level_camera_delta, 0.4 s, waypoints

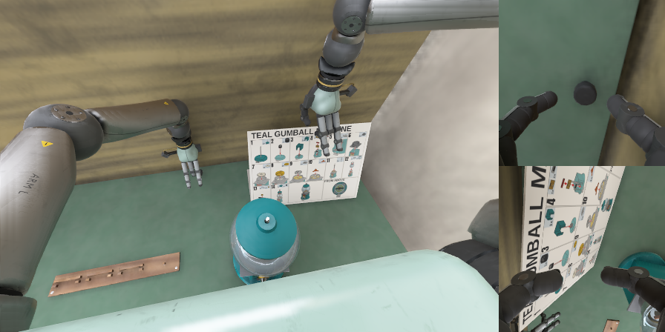R 193 391 433, -1 100 0, 40 1 -92, 33, tips 0 -26 129, 23 98 133, 0 24 131, -23 100 132. L -244 661 490, 0 100 -1, -22 1 98, 47, tips 0 34 145, 23 -101 131, 0 -31 147, -23 -101 131. Base. Camera 729, 0 80 60, 100 0 0

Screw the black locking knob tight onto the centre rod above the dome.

R500500500500500500499t500500500i500504496m500500500r500504496 L499504503501500500501t500500500i500498498m500500500r500498498 B500500500
